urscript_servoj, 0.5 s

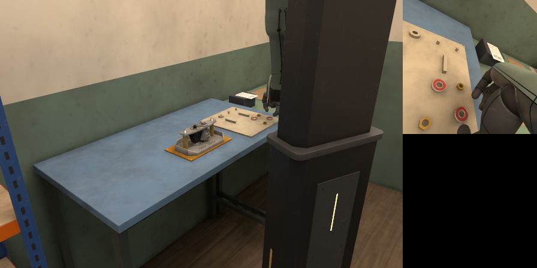R joints 45 25 68 25 -65 -44, 592 -374 31, -1 1 -100, 100 -10 -1, 35, tips 21 19 135, 20 94 136, 8 52 90, -13 48 80. Torso joints 778. Base. Camera -642 552 593, 83 -37 -40, -42 -91 -2
servoj([0.7777, 0.4292, 1.1946, 0.4317, -1.1412, -0.7610])
rq_move(177)
set_thumb([0.021, 0.019, 0.135])
set_index([0.020, 0.094, 0.136])
set_middle([0.008, 0.052, 0.090])
set_ring([-0.013, 0.048, 0.080])
set_torso([0.778])
set_base([0.000, 0.000, 0.0000])

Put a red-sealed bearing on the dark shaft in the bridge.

servoj([0.7729, 0.4225, 1.1656, 0.4303, -1.0953, -0.7750])
rq_move(190)
set_thumb([0.022, 0.024, 0.129])
set_index([0.021, 0.089, 0.130])
set_base([0.000, 0.000, -0.0006])
